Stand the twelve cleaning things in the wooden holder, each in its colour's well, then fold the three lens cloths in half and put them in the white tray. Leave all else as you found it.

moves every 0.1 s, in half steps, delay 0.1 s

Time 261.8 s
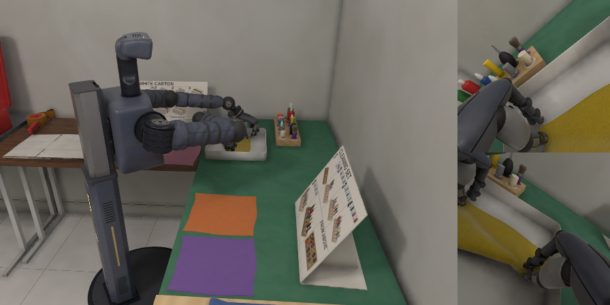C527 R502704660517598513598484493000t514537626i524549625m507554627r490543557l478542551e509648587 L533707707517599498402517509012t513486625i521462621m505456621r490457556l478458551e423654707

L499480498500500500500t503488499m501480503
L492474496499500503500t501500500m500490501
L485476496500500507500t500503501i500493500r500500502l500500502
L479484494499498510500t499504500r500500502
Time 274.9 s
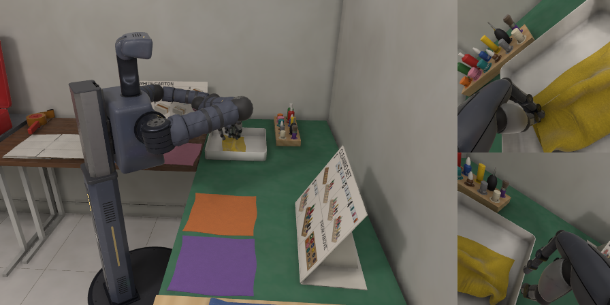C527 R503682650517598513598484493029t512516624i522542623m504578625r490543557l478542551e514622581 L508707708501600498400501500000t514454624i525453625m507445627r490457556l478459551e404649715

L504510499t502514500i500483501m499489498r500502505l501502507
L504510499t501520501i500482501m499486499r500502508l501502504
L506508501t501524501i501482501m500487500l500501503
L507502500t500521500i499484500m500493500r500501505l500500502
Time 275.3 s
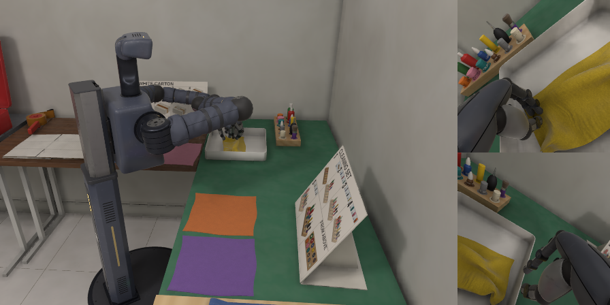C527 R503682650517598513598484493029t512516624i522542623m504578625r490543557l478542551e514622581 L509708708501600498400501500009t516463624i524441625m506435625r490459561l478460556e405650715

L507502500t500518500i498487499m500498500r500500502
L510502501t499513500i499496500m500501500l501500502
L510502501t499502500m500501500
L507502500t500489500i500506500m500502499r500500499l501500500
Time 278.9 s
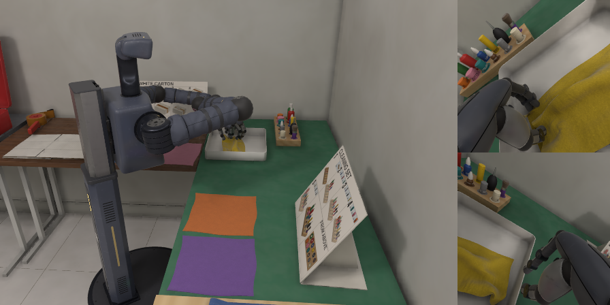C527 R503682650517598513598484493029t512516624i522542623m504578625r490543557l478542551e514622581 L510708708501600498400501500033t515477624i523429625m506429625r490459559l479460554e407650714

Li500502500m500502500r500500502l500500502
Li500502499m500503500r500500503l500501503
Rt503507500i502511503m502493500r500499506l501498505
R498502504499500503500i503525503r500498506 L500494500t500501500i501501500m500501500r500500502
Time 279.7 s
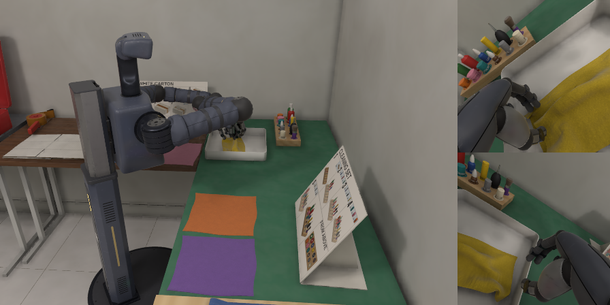C527 R502683653513598513599488494031t515523624i524568626m506571625r490541563l479540557e514623582 L510705708501600496400501501032t515478624i524430625m506430625r490459564l478461558e407649714

R488514518500498507500r500500502l500500502 L498470501494500499500
R489516517500498507500 L491472501493500497500
R489516517501496504500r500499501 L487472502493500497500
R491516516501496504500l501499501 L478474503494500499500
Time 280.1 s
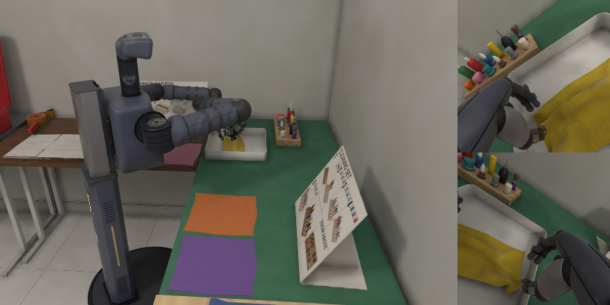C527 R499687656507599513600493496032t515523624i523570625m506571625r490541565l478540559e513625584 L509699708502600491400502501032t515477624i523430625m506430625r490459566l479461560e405648715

R493516514501498504500r500499501 L473476503496498501500
R494516513 L471478503496498501500
R496516512501498502500 L471482503496500498500
R498512511501498502500e498516504 L473488503496500498500
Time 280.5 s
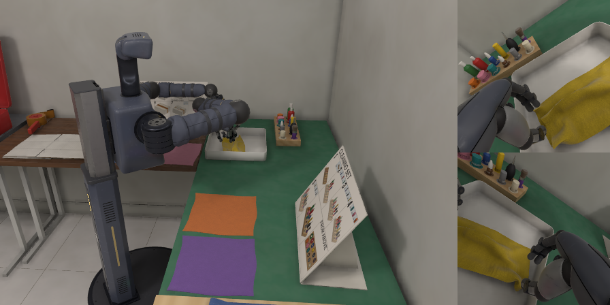C527 R498690659505599514600495497032t515523624i523570625m506571625r490540566l479539560e511628586 L504694708503599488400503500032t515477624i523430625m506430625r490459566l479461560e399646716

R498508508499498503500e500522500 L478492503e479490504
R499504503 L487496502498500501500
R500502500
hold
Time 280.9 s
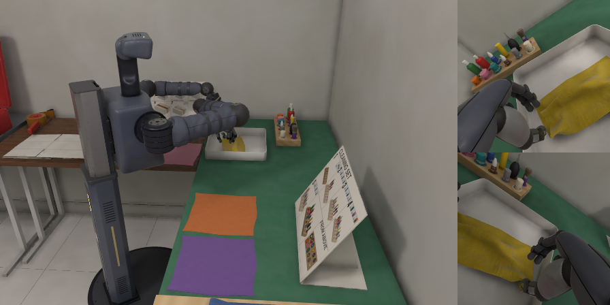C527 R497692661503599513600497499032t515523624i523570625m506571625r490540566l479539560e511631587 L500692709503599486400503500032t515477624i523430625m506430625r490459566l479461560e394644717

hold
R498504501e502510499 L496504498497500499500
R495512503e498522501 L489510495493500500500
R494518506502498499500e498528501 L484518494491500501500
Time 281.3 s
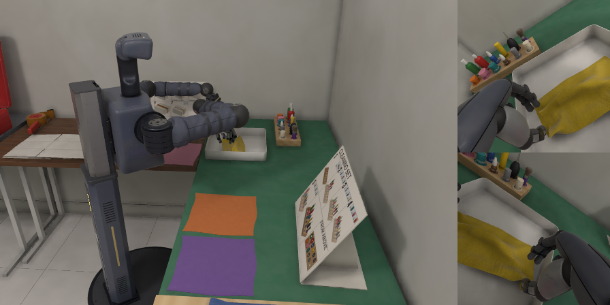C527 R497693661503599513600497499032t515523624i523570625m506571625r490540566l479539560e511632587 L499693708503599485400503500032t515477624i523430625m506430625r490459566l479461560e394645717

R493522507e497530502 L481522493489500502500
R492528506e493542504 L481528493487500502500
R494530506500498500500e494546502 L485528496487500502500
R498532504e496538498 L491532497489500502500
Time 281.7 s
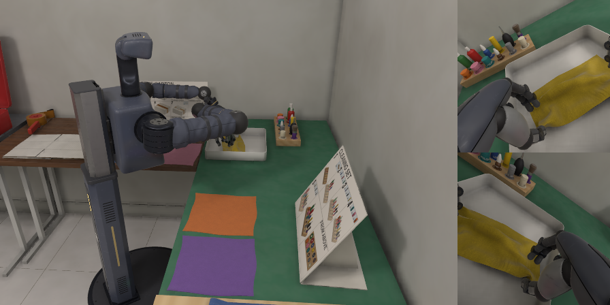C527 R495698662504599514600496500032t515523624i523570625m506571625r490540566l479539560e510639588 L495698707503597476400503500032t515477624i523430625m506430625r490459566l479461560e391646717

R498532501e497536495 L496532498494500502500
R497532499e493540497 L499530498
R498530501e493536497 L499528498
R500526500 L499524498
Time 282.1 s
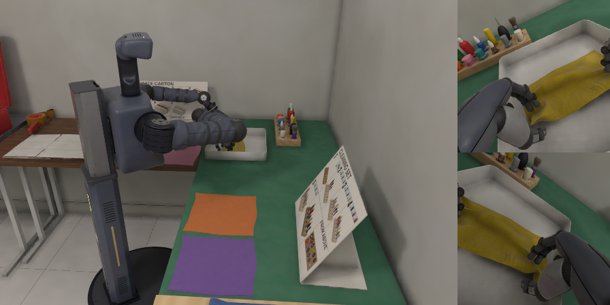C527 R495705663503599514600497500032t515523624i523570625m506571625r490540566l479539560e509648587 L494705706502596472400502500032t515477624i523430625m506430625r490459566l479461560e391649717

R500520500 L499518498
L500510500
hold
hold
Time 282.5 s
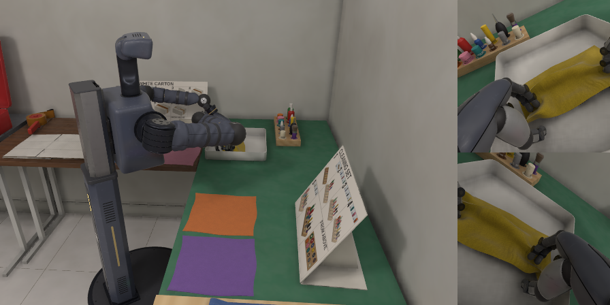C527 R495708663504599514600496500032t515523624i523570625m506570625r490540566l479539560e508651587 L494708706502596473400502500032t515477624i523430625m506430625r490459566l479461560e391651716

hold
R503502501t500505500i500495500m500495500 L500502500t500495500i500503500m500504500
R504502499 L503502501
R504500499t500505500i500495500m500495500 L504502499i500503500m500504500
R503500501t500504500i500495500m500495500 L504502499t500496500i500503500m500505500
R506502501t500504500i500495500m500495500 L504502499i500503500
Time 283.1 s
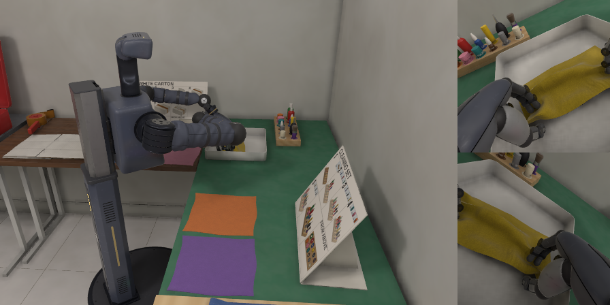C527 R496708663504599514600496500023t515528624i523566625m506567625r490540566l479539560e508651587 L495708706502596473400502500024t515472624i523433625m507433625r490459566l479461560e391651716

Rt500504500i500495500m500495500 L504502499t500496500i500503500m500504500
R504502499t500504500i500495500m500495500 L504502499t500497500i500503500m500505500
R504502499t500504500i500495500m500495500 L504502499t500497500i500503500
R504502499t500504500i500494500m500495500 L504502499t500496500i500503500m500504500
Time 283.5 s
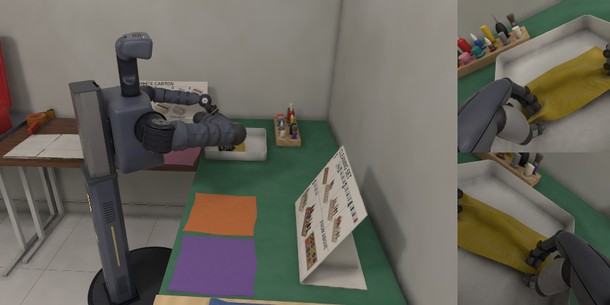C527 R497708663504599514600496500013t515532624i523560626m506561625r490540566l479539560e509650586 L496708706502596473400502500016t515468624i523436625m507437625r490459566l479461560e392651716

R503502501t500505500i500494500m500495500 L504502499i500503500m500505500
R503502501t500505500i500493500m500495500 L503502501t499496500i500503500
R503502501t500506500i500493499m500495500 L503502501t499496500i500504500m500504500
Rt500506500i500493498m500494500 Lt500496500m499505500
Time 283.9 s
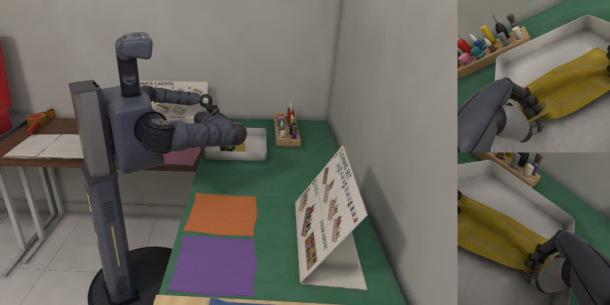C527 R498708663504599514600496500004t515536625i524554626m507556626r490540566l479539560e509650586 L497708706502596473400502500008t515464624i523440625m507442625r490459566l479461560e393651716

Rt500507499m500494499 Lt500496500i500504500
Rt500504498m500493499 Lt500495500i500504500m500505500
Rt501509497i498497499m499496498 L501504502t500494500i500505500m500505500
Rt501518494i497494498m499494496r500500498l500501498 Lt500492500i500506500m500506500
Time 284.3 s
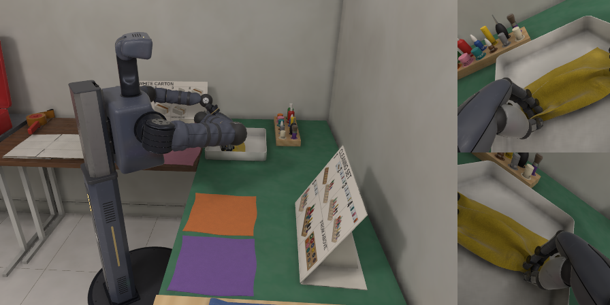C527 R498708663504599514600496500000t515536626i525550625m507552626r490540566l479539560e509650586 L497707706502596473400502500003t515462625i524443626m506445626r490459566l479461560e394651716

Rt502526491i496490496m498491494r500500497l501500497 Lt500497499i500506500m500501500
Rt503528489i496489495m499489494r500500497l501500497 Li500508499m500500499
Rr500500497l501500497 Lt501489497i499505498m499505498
Rr500500497 Lt502478494i497507497m499509496r500500498l500500498
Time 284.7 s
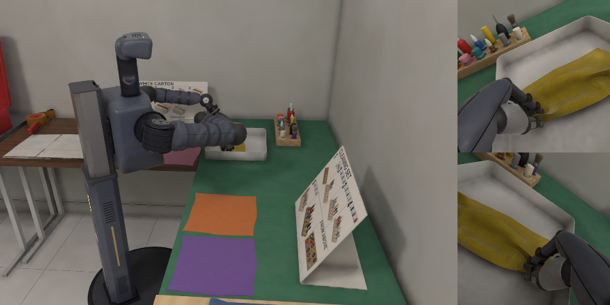C527 R498708663503599514600496500000t514537626i523550626m507552625r490540564l479539557e509650586 L497707706502596473400502500001t515463626i525447626m507447626r490459566l479461560e394651716

Ri498488495r500500497l500500498 Lt503470490i496510495m499513494r500500497
Rr500500497l500500498 Lt503468488i496513494m499514493l500500497
Rl500500498 Lr500500497
Rr500501497l500501498 Li497513495r500500497l501500498
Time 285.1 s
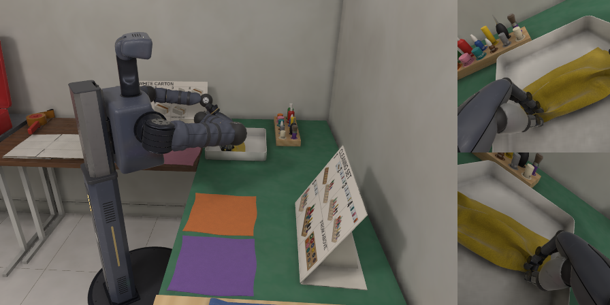C527 R498708663503599514600496500000t514537626i523550626m509552625r490540560l479539554e509650586 L497707706502596473400502499000t516460626i524446626m510447627r490459563l479461557e394651716

Rl500501498 Ll501499498
R503498501 L502500499r499500497l500499498
R506490501r500501499l500501499 L506492501500502500500l500500498
R507480500500502500500 L510482501502502499500r500499497l500500498
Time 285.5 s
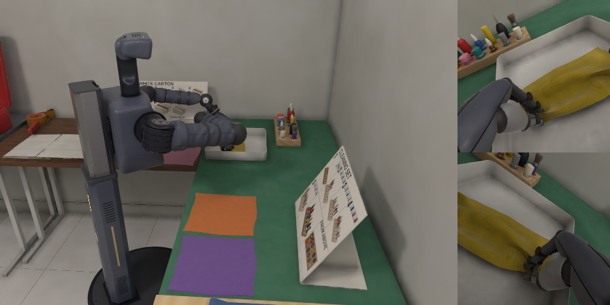C527 R498708663503599514600496500000t515537626i524550625m509552625r490541557l479540552e509650586 L497707706502596473400502499000t516460626i525447626m510446627r490459560l479460555e394651716

R507472500r500501499l500501499 L511472502503502498500t501473490i496512495m496513493r500499497l500499498
R507468500500502500500r499501499 L511466502t501472490l500499498
R509464499500504500500e507462500 L514466503502502499500m496514493r500499498
R513464498r500502499e509454499 L518464502503504498500t502471489l500499499
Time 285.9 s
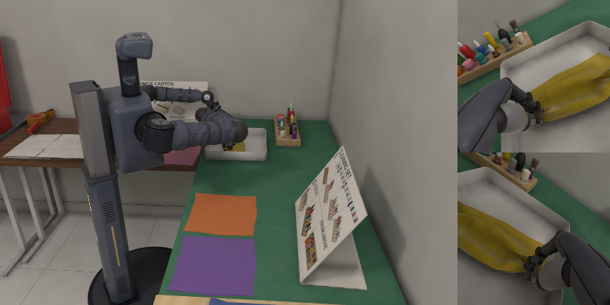C527 R499702663504599514600496499000t515537626i524550626m509552625r490542556l478541551e510647586 L499702707502597474400502501000t516460626i525447626m509446627r490459557l478459552e395650716

R516462499500502500500 L521462503504504499500r500498499
R518462498500502500500 L522460504504502499500t502471489i496513495
R522458497500504500500 L527458504503502498500i496514495
R527458497 L530458502t502470488m499515492
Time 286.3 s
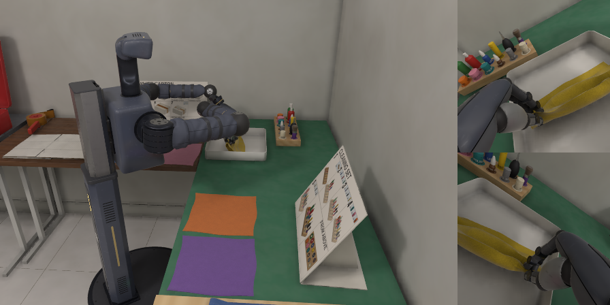C527 R503694663504599514600496497000t515537626i524550626m509552625r490543556l478541551e512639585 L504694708502597477400503503000t515460626i524446626m506446627r490457556l478458551e399647716

R531456499500502500500 L534458501503502501500i497514494
R532458498500502500500 L537458502503502501500e542480494
R537460497 L539458501503502501500i496514494e543474493
R538464496500502500500 L542462501503502501500t501470488
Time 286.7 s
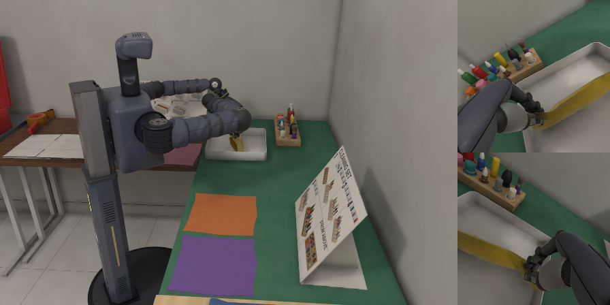C527 R509685662504599514600497495000t515537626i524550626m509552625r490543556l478541551e513634583 L511685708502598478400503505000t516460626i525446626m509446627r490457556l478458551e407644715

R539468498500502500500 L543468500
R541474497500502500500 L543474500502502499500
R543480496 L543480500503502498500
R541484497 L543484500
